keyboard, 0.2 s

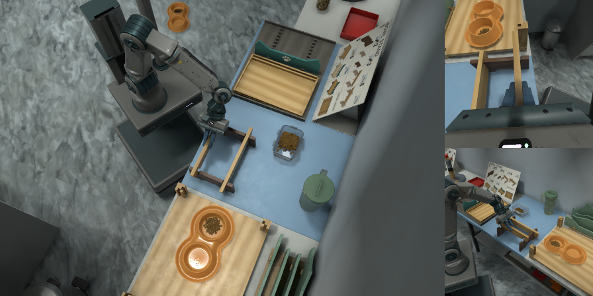R -109 1373 600, -26 77 -58, -91 0 41, 13. Base. Camera 1502, -3 92 39, 100 4 0

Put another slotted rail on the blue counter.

> f13 w1 k1 e1 x13
